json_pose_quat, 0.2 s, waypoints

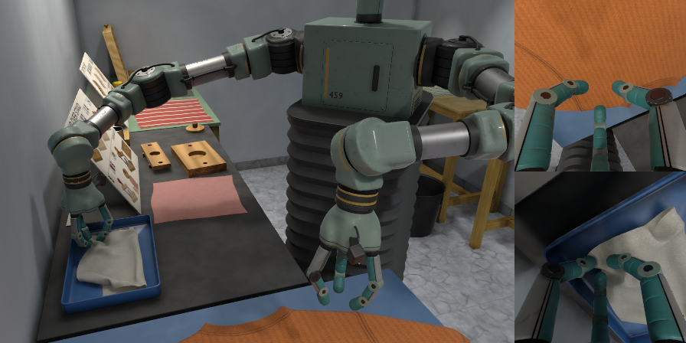R 542 -495 19, -1 1 -100, 22 97 1, 18, tips 0 -15 147, 16 9 146, -15 9 146. L 592 142 141, 17 -3 -99, 75 -64 15, 36, tips 0 26 147, 23 -13 147, -23 -13 147. Base. Camera 1129 288 607, -80 -43 -42, -47 88 -1
{"right": {"position": [0.542, -0.495, 0.019], "rotation": [0.005, -0.112, -0.994, -0.007], "gripper": 0.018, "thumb": [0.000, -0.015, 0.147], "index": [0.016, 0.009, 0.146], "middle": [-0.015, 0.009, 0.146]}, "left": {"position": [0.592, 0.142, 0.141], "rotation": [0.048, 0.902, 0.422, 0.072], "gripper": 0.036, "thumb": [0.000, 0.026, 0.147], "index": [0.023, -0.013, 0.147], "middle": [-0.023, -0.013, 0.147]}, "base": [0.000, 0.000, 0.000]}

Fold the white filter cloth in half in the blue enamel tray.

{"right": {"position": [0.540, -0.493, 0.019], "gripper": 0.010, "thumb": [0.000, -0.010, 0.147], "index": [0.013, 0.007, 0.146], "middle": [-0.011, 0.007, 0.146]}, "left": {"thumb": [0.000, 0.027, 0.147], "index": [0.022, -0.013, 0.147], "middle": [-0.022, -0.013, 0.147]}}
